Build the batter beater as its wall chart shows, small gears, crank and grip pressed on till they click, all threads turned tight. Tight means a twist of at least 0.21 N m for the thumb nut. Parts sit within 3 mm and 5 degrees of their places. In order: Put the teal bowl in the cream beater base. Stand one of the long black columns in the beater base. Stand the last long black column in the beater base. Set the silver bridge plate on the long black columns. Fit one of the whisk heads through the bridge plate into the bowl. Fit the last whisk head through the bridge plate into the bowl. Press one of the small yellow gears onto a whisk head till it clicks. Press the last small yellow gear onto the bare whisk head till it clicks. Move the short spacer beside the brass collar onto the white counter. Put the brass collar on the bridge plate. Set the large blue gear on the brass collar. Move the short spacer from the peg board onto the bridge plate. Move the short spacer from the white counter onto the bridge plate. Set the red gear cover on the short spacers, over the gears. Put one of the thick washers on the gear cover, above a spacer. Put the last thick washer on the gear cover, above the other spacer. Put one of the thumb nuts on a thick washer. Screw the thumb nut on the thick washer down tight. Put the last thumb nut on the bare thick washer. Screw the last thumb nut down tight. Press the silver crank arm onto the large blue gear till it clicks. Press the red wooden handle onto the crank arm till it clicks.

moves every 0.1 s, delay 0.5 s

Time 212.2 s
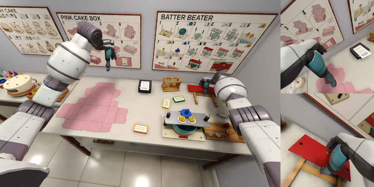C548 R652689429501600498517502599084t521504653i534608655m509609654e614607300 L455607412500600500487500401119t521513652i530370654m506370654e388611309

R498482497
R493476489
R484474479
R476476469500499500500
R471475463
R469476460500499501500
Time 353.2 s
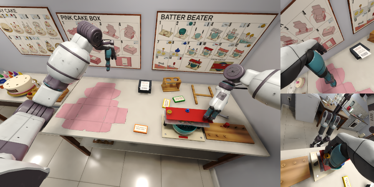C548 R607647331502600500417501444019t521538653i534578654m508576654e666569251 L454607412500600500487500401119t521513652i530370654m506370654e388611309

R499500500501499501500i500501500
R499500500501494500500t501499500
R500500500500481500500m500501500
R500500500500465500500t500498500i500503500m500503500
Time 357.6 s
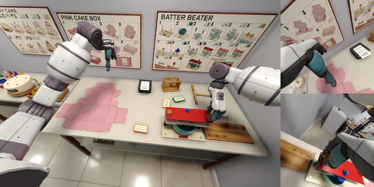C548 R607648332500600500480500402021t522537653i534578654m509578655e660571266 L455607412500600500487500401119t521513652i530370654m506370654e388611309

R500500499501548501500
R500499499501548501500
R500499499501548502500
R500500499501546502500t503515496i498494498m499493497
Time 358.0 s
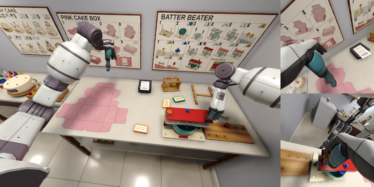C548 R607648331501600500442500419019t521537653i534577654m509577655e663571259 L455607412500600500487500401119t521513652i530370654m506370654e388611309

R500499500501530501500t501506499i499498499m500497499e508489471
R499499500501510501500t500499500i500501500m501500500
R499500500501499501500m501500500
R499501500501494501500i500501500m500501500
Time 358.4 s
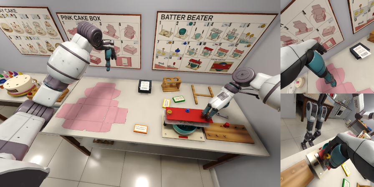C548 R607648331501600499403501475019t520537653i534576654m509577655e669568242 L455607412500600500487500401119t521513652i530370654m506370654e388611309

R500500500500480500500t500500499i500501500
R500500499500464500500t500498500i500503500m500503500
R499500501500456500500t500496500i500505500m500506499e488509542
R499501502499454499500m500505499
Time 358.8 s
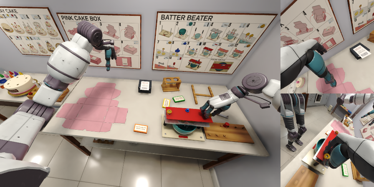C548 R607648332500600499400500500023t520535654i534577654m510578655e671566236 L455607412500600500487500401119t521513652i530370654m506370654e388611309

R499500502499453498500m500502500
R499498501499453498500t501503500i499499500m500498500
R500499500499453498500t501507500i499496500m500495500e484502535
R500501500499456498500i500496500m500495500
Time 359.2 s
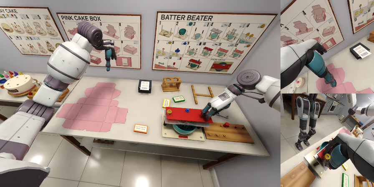C548 R607648331499600501409500458028t521533653i534581654m509582655e668569246 L455607412500600500487500401119t521513652i530370654m506370654e388611310

R500499501499471498500t500501500i500496500m500495500
R499500500499488499500i500499500m500495500
Rt500507498i499498499m500499499
Rt501514497i499495499m499497498
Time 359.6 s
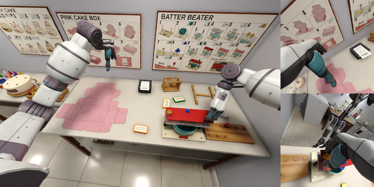C548 R607647331499600501456500410028t521534653i533581654m509582654e662571260 L455607411500600500487500401119t521513652i530370654m506370654e388611309

R500500500500502499500t501514497i499495499m499496498
R500500500500517499500i499494498
R500500499500536500500t502514496i499493498m500495498e510497480
R500500499500546501500t502514496
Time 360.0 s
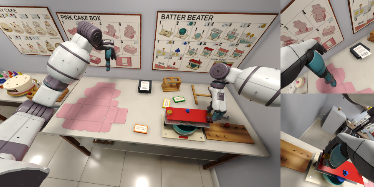C548 R607647331499600500480500402022t521535653i534579654m509577654e660571265 L455607411500600500487500401119t521513652i530370654m506370654e388611309

R501500499501548501500t502516495i499492498
R500500499501548501500
R500500499501548501500m500495498e517490456
R500499499501549501500
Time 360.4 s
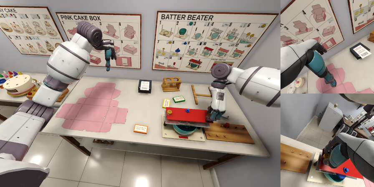C548 R607647331501600500457500410020t521538653i533579654m509576653e662571261 L455607411500600500487500401119t521513652i530370654m506370654e388611309

R500499499501546502500t502513497i499494498m500496499
R500499499502529502500t501505499i500498500m500499500
Rt501500500i500501500m500501500
R499500500501499501500t501499500
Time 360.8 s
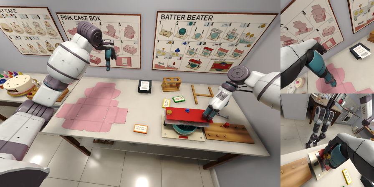C548 R607648331502600499409501459019t521538653i534578654m509576653e668569247 L454607412500600500487500401119t521513652i530370654m506370654e388611309

R499500500500494500500i500501500
R500500500500481500500t501500500i500501500m500501500
R500500500500465500500t500498500i500503500m500503500e491507533
R499501500500456500500t500497500i500503500m500504500
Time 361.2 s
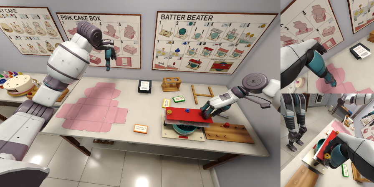C548 R607647331501600500400501501021t520536653i534579655m509577654e671566235 L454607412500600500487500401119t521513652i530370654m506370654e388611309

R499500501499453499500m500503500
R499500501499453499500e484507542
R499500501499453498500t501503500i500499500m500500501
R500500500499454498500t501506500i500495500m500497501
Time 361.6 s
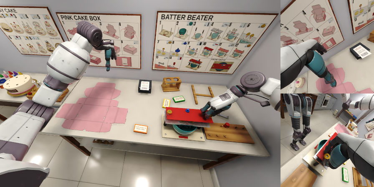C548 R607647331500600500403500474025t521535653i534581654m509579654e670568242 L454607412500600500487500401119t521513652i530370654m506370654e388611309

R500500500499456498500m500496501
R500500500499470498500t500501500i500495500m500495500e490499519
R499500500t500503499i499499500m500499499
Rt500511497i499497499m500497498
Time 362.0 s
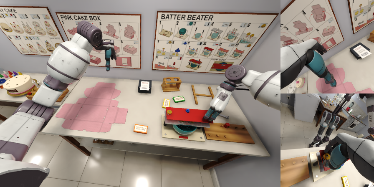C548 R607647331499600501441500419029t521533653i534583655m509582654e664571257 L455607411500600500488500401119t521513652i530370654m506370654e388611309

Rt500514496i499495498m500496497
R500500500500502500500t501515496i499494498m500495498
R500500499500517500500t501516496i499494498m500495498
R500500499500535500500t501514496
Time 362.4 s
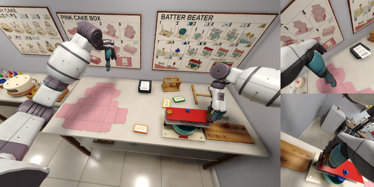C548 R607647331500600500480500402023t522535654i534579655m509578655e660571265 L455607412500600500487500401119t521513652i530370654m506370654e388611309

R500500499500546501500t501512497i499495498m500496498e514497472
R500499499501548501500t501513496m499495498
R500499499501548501500t501515496i499494498
R499499499501549501500t502517495i499493498m499494498
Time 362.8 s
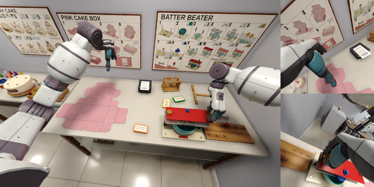C548 R607648331501600500471500404021t522537653i534578654m509578654e661572264 L455607412500600500487500401119t521513652i530370654m506370654e388611309

R499499499501549502500e515488455
R499499500501546502500t502514497i499494499m500495499
R499499500502529502500t501505499i500498500m500498500
R499499500502510501500t500499500i500501500m500501500
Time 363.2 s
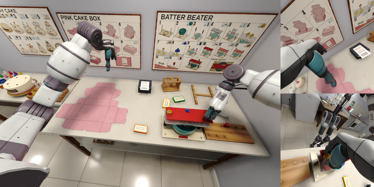C548 R607648331502600499418501443021t521537653i534578654m509578653e666570251 L454607412500600500487500401119t521513652i530370654m506370654e388611309

R499500501501499501500
R499500501500495501500i500502500
R500500500500481500500t500500499m500502500
R500500500500464500500t500499500i500502500m500503500
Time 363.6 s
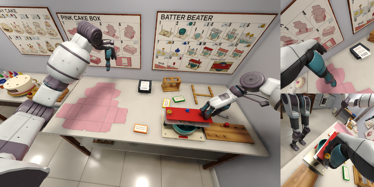C548 R607648332501600499400501500021t521537653i534578654m509578654e671566236 L455607412500600500487500401119t521513652i530370654m506370654e388611310

R499500501500455500500t500499500e487509542
R498500502499453499500t500499500i500502500
R499500501499453498500t500499500i500502500m500501500
R499500500499453498500t500501500i500500501e484505538
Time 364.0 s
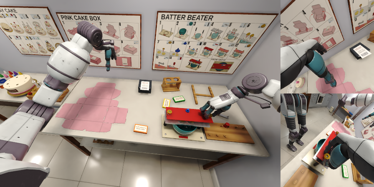C548 R607648331500600500401500489025t522534653i534580654m508579654e671567238 L455607412500600500487500401119t521513652i530370654m506370654e388611309

R500500500499454498500t500505500i500496500m501497500
R500499500499456498500m501497501
R500500500499470498500i500494500m500496501
Rt500499500m500496500
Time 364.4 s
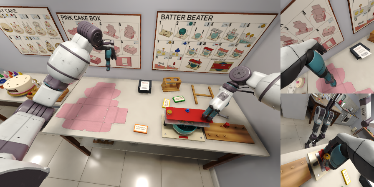C548 R607648331499600501428500430028t521533653i534582654m508582654e665571254 L455607412500600500488500401119t521513652i530370654m506370654e388611309

Rt500505499i499499499m500498499
Rt500512497i499496498m500496498
R500500500500502500500t501519495i498493497m499493497
R500500500500517500500t501517495i499493498e505497492
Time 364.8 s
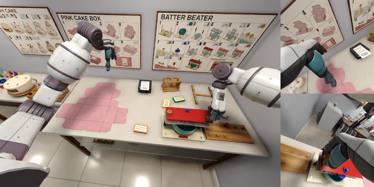C548 R607648331499600500478500402023t522535653i534578655m509579655e661572265 L455607412500600500487500401119t521513652i530370654m506370654e388611309

R500500500500535500500t501517495i499492498m499492497
R500500499500546501500m500493497
R500500499501548501500
R500500499501548501500e516492461
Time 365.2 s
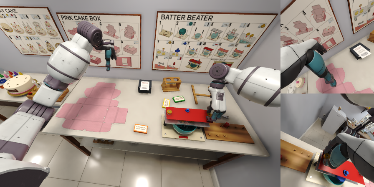C548 R607648331500600500479500402020t522537653i534577654m509578654e660572265 L455607412500600500487500401119t521513652i530370654m506370654e388611309

R500499499501548501500
R499499499501548502500
R499500500501546502500t502513497i498494498m500495498
R499499500502529501500t501505499i499498500m500498500
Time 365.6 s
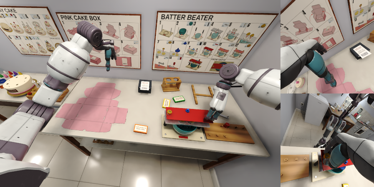C548 R607648331501600500428501430018t521538653i534577654m509577654e665571255 L454607412500600500487500401119t521513652i530370654m506370654e388611309

R499499500502509501500t500501500i500501500m500501500
R499500500501499501500t500499500
R500500501500495501500i500501500m500501500
R500500500500480500500t500500499i500501500m500502500e496502518
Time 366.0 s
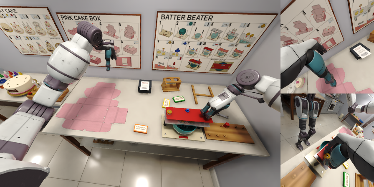C548 R607648331501600498400501492019t521538653i534576654m509577654e670567238 L455607412500600500487500401119t521513652i530370654m506370654e388611309

R500500500500464500500t500499499i500503500m500503500
R499501501500455500500t500497500i500504500m500504500
R499501502500453499500
R499500501499453498500m500501500e484506541
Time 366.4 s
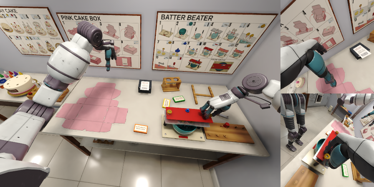C548 R607648331500600499400500498023t521535653i534578655m509578654e671567235 L455607412500600500487500401119t521513652i530370654m506370654e388611309

R499499500499454498500t501501500i500498500
R500499500499454498500t501505500i500495500m500496500
R500501500499455498500i500495500e486502530
R500500500499470498500t500499500i500495500m500496500
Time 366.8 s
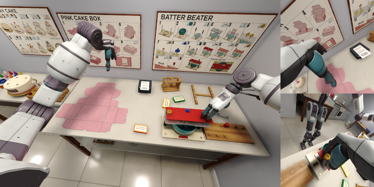C548 R607648331499600501418500443029t521533653i534582655m509582654e667571250 L455607412500600500487500401119t521513652i530370654m506370654e388611309

R500500500499488498500i499499500m500496500
R500500500t500506499i499496499m500499500
Rt501514497i498493497m500497498
R500500501500502500500t501514497m500497498
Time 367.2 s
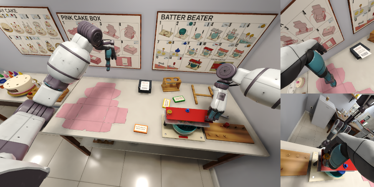C548 R607648331499600501470500405024t522535653i534578655m509580654e661572263 L455607412500600500487500401119t521513652i530370654m506370654e388611309

R500500500500517500500t501511497i499493498
R500500500500535500500t502511497i499492498m500496498
R500500499500546501500t502512497i499491498m500495499e514496472
R500499499501548501500t502514496i498490497m500495498
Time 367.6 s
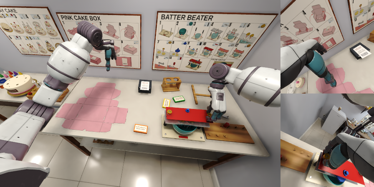C548 R607648331500600500480500402021t521536653i534578655m509577654e660572266 L455607412500600500487500401119t521513652i530370654m506370654e388611309

R500499499501548501500t502516496i498490497m500495498
R500499500501548501500i498490497
R500499500501548501500
R500499500501546502500t502513497i499492498m500496499e514485455
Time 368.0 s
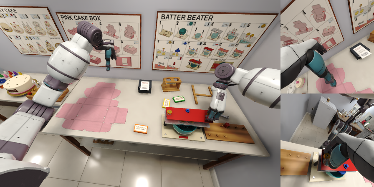C548 R607648331501600500442500419020t521537653i534578655m509576653e663571258 L455607412500600500487500401119t521513652i530370654m506370654e388611309

R500499499502529502500t501505499i499497499m500498500
Rt500500499i500501500m500501500
R500500500501499501500t500499500
R500500500500494500500t501500500i500501500m500501499
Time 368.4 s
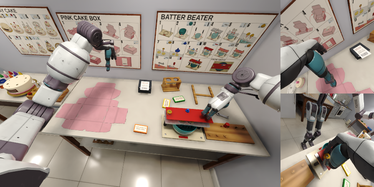C548 R607648331502600499403502476019t521537653i534577655m509576653e669569242 L454607412500600500487500401119t521513652i530370654m506370654e388611309

R500500500500480500500t501500500i500501500m500501500
R500500500500464500500t500498500i500503500m500503500
R499501501500456500500t500497500i500503500m500504500
R499501501499454499500e485508543
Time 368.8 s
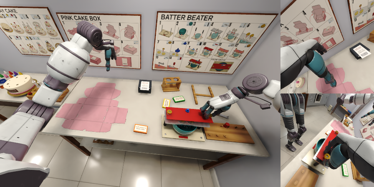C548 R607648331500600500400500500023t520535653i534579655m509577654e671566235 L455607412500600500487500401119t521513652i530370654m506370654e388611309

R499500500499453499500t500499500i500502500m500502500
R500499501499453498500t501502500i500497500m500501501
R500501500499453498500t501505500i500494500m500497501
R500500500499455498500e486501530
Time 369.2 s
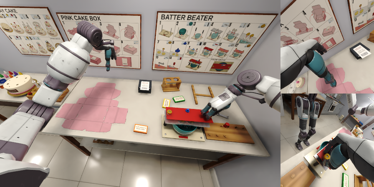C548 R607648331499600501409500458027t521533653i534581655m509580653e668570246 L455607412500600500487500401119t521513652i530370654m506370654e388611309

R499499500499470498500t500504500i499496499m500496500
Rt499500500m500499500
Rt499506499i499495499m500498499
R500500500t500513497i499492498m500496498
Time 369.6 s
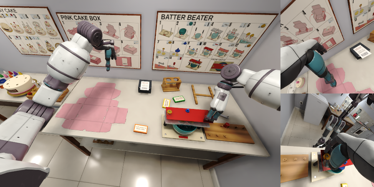C548 R607648331499600501455500411026t521534653i534580655m509582654e662572260 L455607412500600500487500401119t521513652i530370654m506370654e388611309

R500500500500501500500t501518495i499490497m500493497
R499500500500517500500t500512497i499493498m500496499
R499500500500536500500
R500500500500546500500e514496472
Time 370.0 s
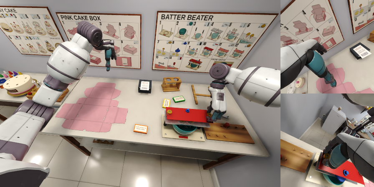C548 R607648331500600500480500402023t522535653i534577655m509579654e660572265 L455607412500600500487500401119t521513652i530370654m506370654e388611309

R500500499501548501500t501513496i498493498m499495498
R500500500501548501500t502514496i498492498m499494498
R500500500501547501500t502516495i498492497
R500500500501547501500e515487455
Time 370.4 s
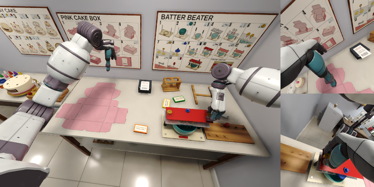C548 R607648331501600500456500410021t522536653i534576655m509578654e662572261 L455607412500600500487500401119t521513652i530370654m506370654e388611309

R500499500502546502500t502513497i499493498m500495498
R500499500502529502500t501505499i500498500m500498499
Rt500499500i500501500m500501500
R500500501501498500500i500501500
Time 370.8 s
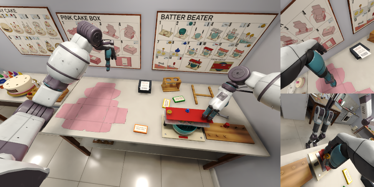C548 R607648331502600499409501459020t521536653i534576655m509578654e668570247 L454607411500600500487500401119t521513652i530370654m506370654e388611309

R500500501501494500500i500502500m500501500
R500500501500480500500t500499500m500501500
R500500500500464500500t499498500i500503500m500503500
R499501501500455500500t499497500i499503500m500503500e487510542
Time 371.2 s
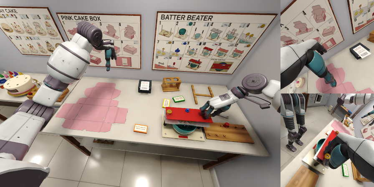C548 R607648331500600499400500501022t521535653i534576655m509579654e671566236 L455607412500600500487500401119t521513652i530370654m506370654e388611310

R499501501499454499500i500502500
R499500501499453498500t500499500i500504500
R499500500499453498500t500502500i500498499m500499500
R500500500499453498500t500506500i500494500m500496500e484503536
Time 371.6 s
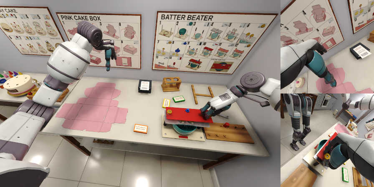C548 R607648331500600501404500474026t521533653i534579655m509580654e669569242 L455607412500600500487500401119t521513652i530370654m506370654e388611310

R500500500499455498500i500495500
R500499501499470498500t500505500i500496500m500496500
Rt501500500i500498499m500499500
Rt501506499i499495499m500499500
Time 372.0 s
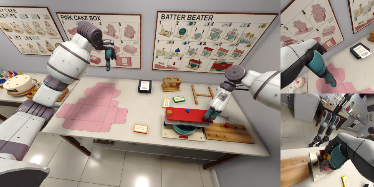C548 R607648331499600501441500419030t521532653i534582655m509582654e664572257 L455607412500600500488500401119t521513652i530370654m506370654e388611309

Rt501511497i499493498m500496498
R500500500500502500500t501515496i498491498m500494498
R500500500500517500500m500495498
R500500499500535500500t501512497e510497481
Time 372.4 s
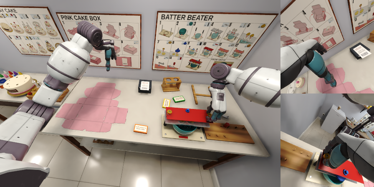C548 R607648331500600500480500402022t521536653i534578655m509578654e660572265 L455607412500600500487500401119t521513652i530370654m506370654e388611309

R500500499500545500500t501511497
R500500499500548501500t501513496
R500500500501548501500t502515496i499491497m500495498
R500499500501548501500t502518495i499491497m500494498e516489457
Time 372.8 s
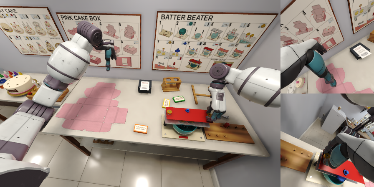C548 R607648331500600500471500404019t521538653i534577655m509577654e661573264 L455607412500600500487500401119t521513652i530370654m506370654e388611309

R500499500501548502500
R500499500502546502500t502514496i498493498m500495498
R500499499502529501500t501505499i499497499m500498499
Rt500499500i499500500m500501500
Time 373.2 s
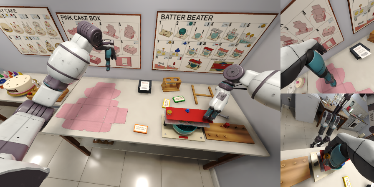C548 R607648331502600499417501444019t521537653i534576655m509577653e666571251 L454607412500600500487500401119t521513652i530370654m506370654e388611309

R499500501501499501500i500501500
R499500501501494501500t501499500m500501500
R500500500500479500500i500501500m500501500
R500500500500461500500t500498500i500503500m500503500e490508536
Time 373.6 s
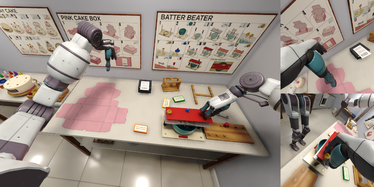C548 R607648332501600499400501500019t520537653i534577655m509577654e671567236 L455607412500600500487500401119t521513652i530370654m506370654e388611310

R500501501499452499500t500497500i500504500m500504500
R499500502499450499500t500501500i499497500m500502501
R499500501499449499500t501504499i499497499m500500501
R499499500499451498500t501511498i499494498m500495499e484504539
